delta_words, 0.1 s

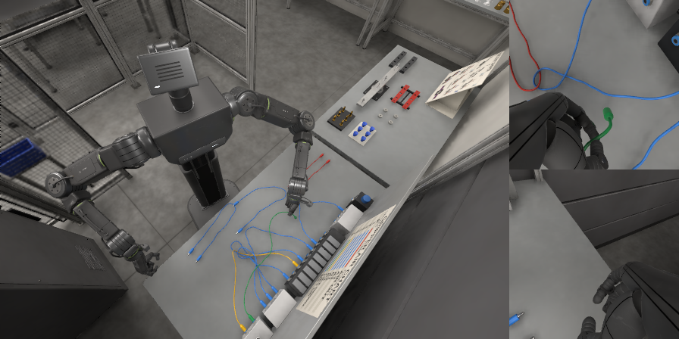R -373 1023 98, 46 85 25, -13 34 -93, 10, tips 14 23 90, 15 55 92, 6 36 63, -8 34 55, -18 33 50. L 191 1055 311, -32 70 -64, -43 -71 -56, 0, tips 15 -32 90, 16 -44 92, 6 -38 53, -8 -36 47, -18 -35 43. Base. Camera 1160, 2 89 46, 100 -2 0

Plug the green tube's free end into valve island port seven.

R right 0 open 1t500501500i500500500m500500499r500500500l500500500 L right 0 tipaway 0 open 1t501491495i501510494m500500500r500500500l500500500 B500500500
